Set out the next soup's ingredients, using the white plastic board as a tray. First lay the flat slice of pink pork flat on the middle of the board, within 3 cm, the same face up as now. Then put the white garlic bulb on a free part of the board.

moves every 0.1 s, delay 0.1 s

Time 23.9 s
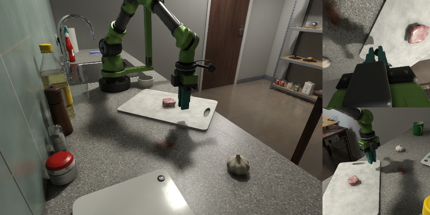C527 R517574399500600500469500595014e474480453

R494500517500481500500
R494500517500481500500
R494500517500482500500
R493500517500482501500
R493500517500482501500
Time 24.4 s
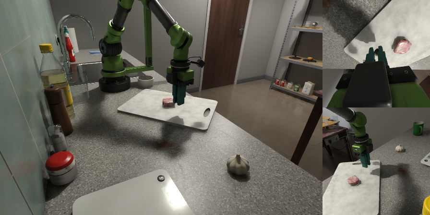C527 R513574408501600500438500578014e469475456

R493500517500482500500
R494500517501482500500
R494499516501481500500
R493500517500481500500
R493500517500482500500
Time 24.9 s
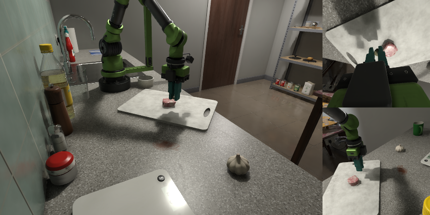C527 R510574417500600500414500552014e464471460

R494500516500482500500
R495500513500482500500
R496500511500482500500
R496501509501482500500
R497502508500484500500
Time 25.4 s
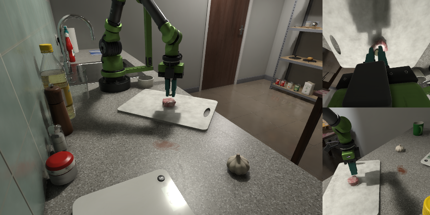C527 R506574425500600500402500519014e460468463

R496507511500491501500
R495511513500497501500
R496508509
hold
hold
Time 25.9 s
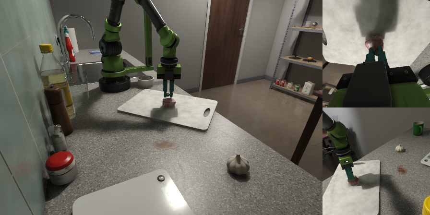C527 R504578430500600500400500503014e459467464

R500500500
hold
R500503500
R500507500
R500508500
R500507500500500499514
R500505500
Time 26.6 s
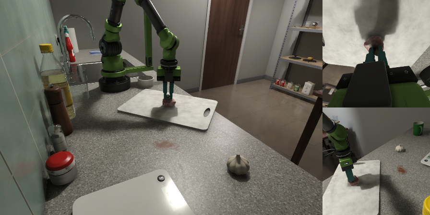C527 R504580431500600500400500504014e461468463

hold
hold
hold
hold
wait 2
R497499502500508500500
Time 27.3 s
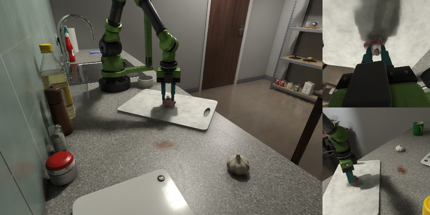C527 R504581431500600500400500504028e461468463

R494498503500515500500
R493499503500511500500
R493499502
R496494501
R499489500
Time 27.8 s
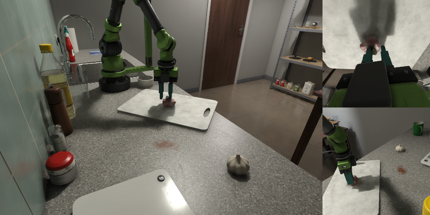C527 R502581432500600500402500518028e459467465

R499489500
R498492500
hold
hold
R500500500500500500497
